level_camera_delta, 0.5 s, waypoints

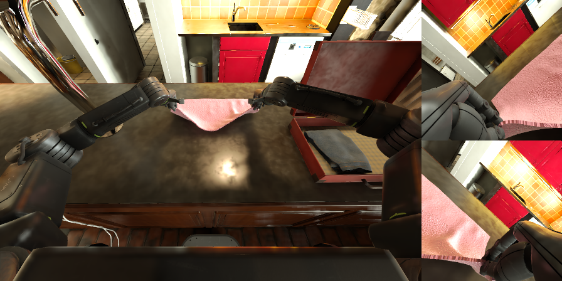R 197 403 503, 0 99 17, -1 -17 99, 0, tips 13 34 105, 18 43 106, 3 40 104, -10 38 102, -23 40 92. L -161 404 503, 0 98 17, 0 17 -98, 0, tips 13 -27 103, 18 -40 105, 3 -39 106, -10 -38 102, -23 -40 92. Base. Head 0 52. Camera 535, 0 79 61, 100 0 0

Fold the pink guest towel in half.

R500472500t506541470i497474485m502489493r500500500l500501500 L500472499t506461476i496524485m502513492r500499500l500500500 B500500500
